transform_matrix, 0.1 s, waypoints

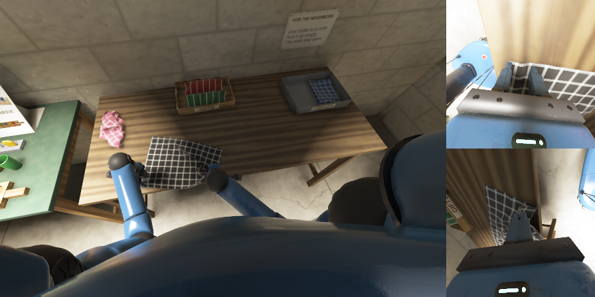R 386 -31 74, 47 0 -88, -88 4 -47, 3. L 433 312 14, 0 0 -100, 98 -22 0, 36. Base. Camera 92 -13 836, 47 -9 -88, -19 -98 0
right matrix: -0.032 -0.880 0.474 0.386 -0.999 0.038 0.003 -0.031 -0.021 -0.474 -0.880 0.074; gripper: 0.003
left matrix: 0.217 0.976 0.002 0.433 0.976 -0.217 -0.002 0.312 -0.001 0.003 -1.000 0.014; gripper: 0.036
base: 0.000 0.000 0.000

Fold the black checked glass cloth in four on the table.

right matrix: -0.033 -0.878 0.477 0.387 -0.999 0.037 0.000 -0.030 -0.018 -0.477 -0.879 0.073; gripper: 0.004
left matrix: 0.217 0.976 0.002 0.433 0.976 -0.217 -0.002 0.313 -0.001 0.002 -1.000 0.011; gripper: 0.028
